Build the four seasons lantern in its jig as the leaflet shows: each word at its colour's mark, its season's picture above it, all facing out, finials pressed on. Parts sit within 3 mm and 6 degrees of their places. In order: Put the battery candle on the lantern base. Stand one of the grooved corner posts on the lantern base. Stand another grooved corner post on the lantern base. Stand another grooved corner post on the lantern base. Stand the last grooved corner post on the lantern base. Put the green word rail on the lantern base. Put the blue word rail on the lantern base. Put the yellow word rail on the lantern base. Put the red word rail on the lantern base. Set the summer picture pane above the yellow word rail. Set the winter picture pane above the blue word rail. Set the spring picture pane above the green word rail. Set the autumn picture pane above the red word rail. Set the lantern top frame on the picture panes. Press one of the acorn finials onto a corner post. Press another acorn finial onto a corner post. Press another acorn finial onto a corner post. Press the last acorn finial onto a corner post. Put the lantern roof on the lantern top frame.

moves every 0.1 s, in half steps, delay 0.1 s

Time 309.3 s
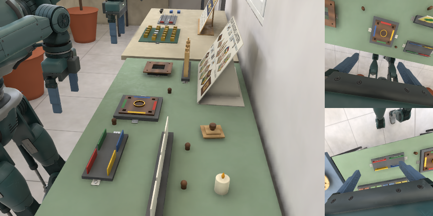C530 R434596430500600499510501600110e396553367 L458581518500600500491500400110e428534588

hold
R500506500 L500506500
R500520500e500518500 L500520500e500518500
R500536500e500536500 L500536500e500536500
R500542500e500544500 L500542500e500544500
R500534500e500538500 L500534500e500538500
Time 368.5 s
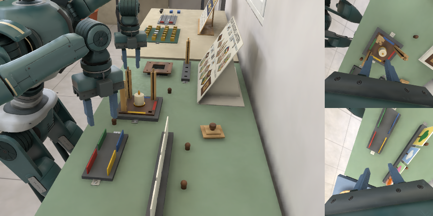C530 R461600413500600500582500557052e403568370 L471608517500600499595500531035e466541590

L553504596500430500500
L555502596502430500500
L554502594502430500500
L552504594502430500500e458516554
L553504596502430500500e458514547
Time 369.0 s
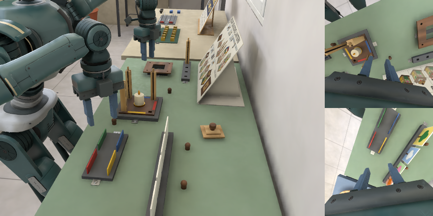C530 R461600413500600500582500557052e403568370 L485609543500600499556501583035e455546611

L553502596502430500500e463516540
L553502596500432500500e465518535
L554504594500432500500
L555504596502430500500
L555504596502430500500
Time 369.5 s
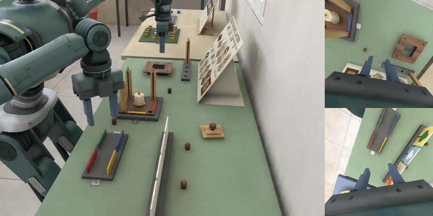C530 R461600413500600500582500557052e403568370 L499610570500600499494501600035e445550621

L553502596502430500500
L553502596502430500500
L553504596502432500500e503498497
L555504596502432500500e512496491
L556500593502430500500e520508489
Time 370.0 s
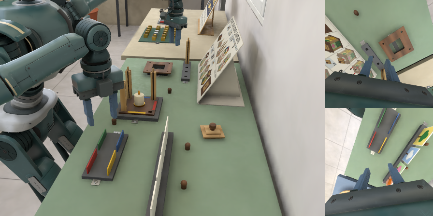C530 R461600413500600500582500557052e403568370 L514610596500600500434500575035e443553624

L555502596502430500500e527514485
L552502592502434500500e532514480
L548502587502438500500e538510472
L540504568502450500500
L530508548502464500500
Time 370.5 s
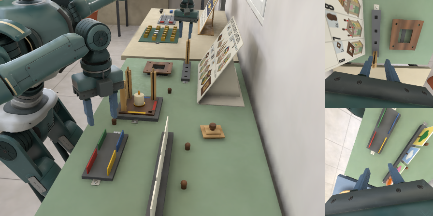C530 R461600413500600500582500557052e403568370 L527611621499600500403499523035e450556619

L519510528501480498500
L509512512501490498500
L503510503
L500506500500500500500
L500504500
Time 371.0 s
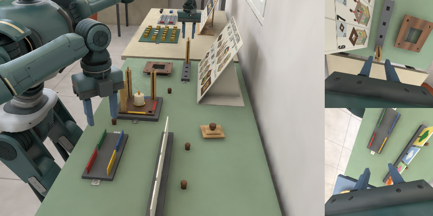C530 R461600413500600500582500557052e403568370 L530614626500600500400500509035e455558615

hold
hold
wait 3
L502510500
L504520499
L504536499
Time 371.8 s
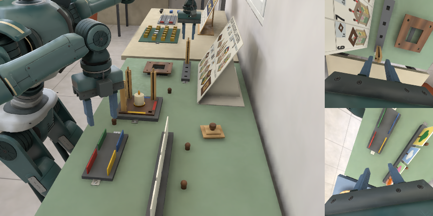C530 R461600413500600500582500557052e403568370 L530615626500600500400500509035e455558615

L502548500
L500542500
L500528500
L500514500
hold
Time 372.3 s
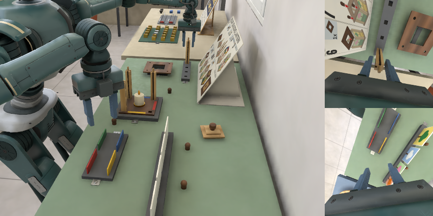C530 R461600413500600500582500557052e403568370 L531625626500600500400500509035e456562615

hold
hold
L500498500500500500466
hold
hold
hold
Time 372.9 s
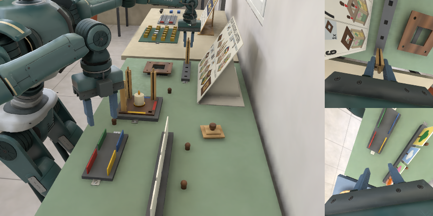C530 R461600413500600500582500557052e403568370 L531625626500600500400500509020e456562615

hold
hold
L500494500
L500484500
L500464498500502500500
L498442490500506500500
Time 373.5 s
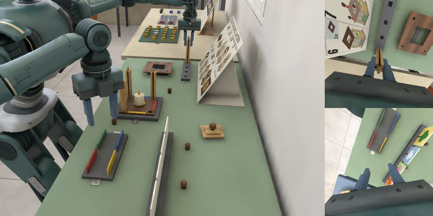C530 R461600413500600500582500557052e403568370 L531622626500600500400500509020e456562615

L491432471500520500500
L480434445500540500500
L472446420500556500500
L468460405499566502500e476476512
L465470399499570502500e483478506
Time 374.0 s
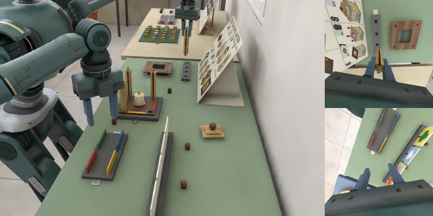C530 R461600413500600500582500557052e403568370 L526606612501600501409500541020e451555618

L464472398498572500500e490480502
L465472399498572500500
L465470399498572500500
L465472399500572500500
L467472399500572500500
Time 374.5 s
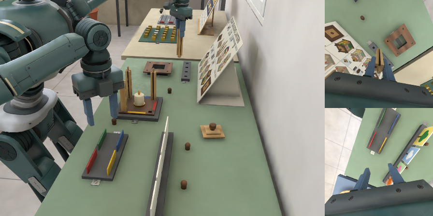C530 R461600413500600500582500557052e404568370 L517598585500600500455500589020e448550619

L466472397499572502500
L467470399499572502500
L467470399498570500500e520474466
L465472399498570500500e521472462
L465472399500572500500
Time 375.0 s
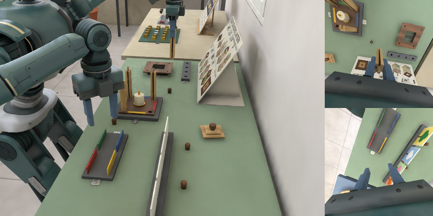C530 R461600413500600500582500557052e404568370 L508591558500600500520500598020e453545612

L467472399500572500500
L467472399498570500500
L465472399498570500500
L465472401500572500500
L465474399500572500500e526478430
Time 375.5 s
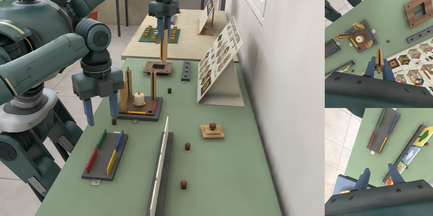C530 R461600413500600500582500557052e404568370 L498583530500600500577500564020e461539598

L467484399498572500500e525482426
L467500399498572500500
L469530409500566500500
L475562426500554500500
L483588449498536500500
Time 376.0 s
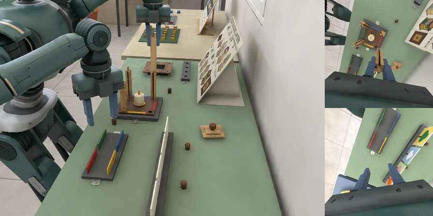C530 R461600413500600500582500557052e403568370 L489585504500600500600500504020e468537579

L489602472498520500500
L495604489500508500500
L498598499500502500500e514538497
L500582500
L500560500
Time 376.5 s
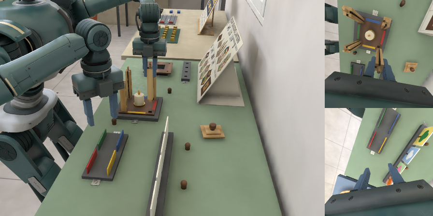C530 R461600413500600500582500557052e403568370 L487611499500600500600500491020e474548573

L500538500
L500522500
L499512502
L500506500
hold
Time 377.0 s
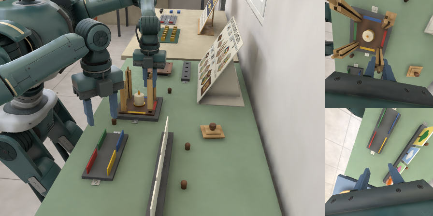C530 R461600413500600500582500557052e404569370 L487619499500600500600500491020e476553573

L500500500
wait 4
L498506500
L498512500
L498516500
L498514500
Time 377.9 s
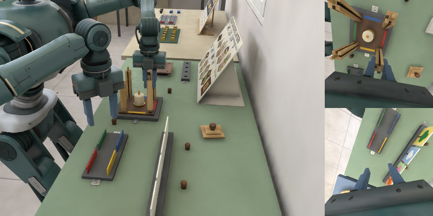C530 R461600413500600500582500557052e404569370 L487621499500600500600500491020e476553573

L500516500
L500514500
hold
hold
R498504509500506500466 L500504500500500500514
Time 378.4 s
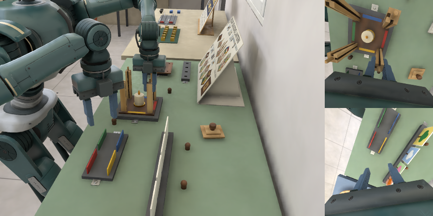C530 R461600413500600500582500557052e404569370 L487624499500600500600500491020e476555573

R495510522500512500500e504496501 L500502500
R488520544500520502500e515496502 L500492500
R483530566502528500500e524496506 L500474500
R479538583502536500500e537496509 L502450500
R476542593500542500500 L500430502
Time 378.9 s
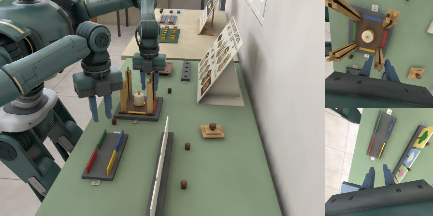C530 R459604422500600500589500545020e407568371 L487621499500600500600500491034e476554573

R473546597500546502500 L499424513
R473550597502546501500 L498432525
R475558591502544501500 L494454551
R478568579502538500500 L490476577
R484578562500528500500 L489488597e467498593
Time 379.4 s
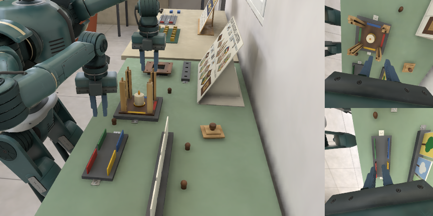C530 R452618447500600500600500506018e425569377 L486604505500600500600500491034e472546580

R489578540500520500500 L488490608e457502599
R493564520 L486492611e449508601
R496546509502504500500 L486492611
R500528502 L486490611
R500516500 L488490610
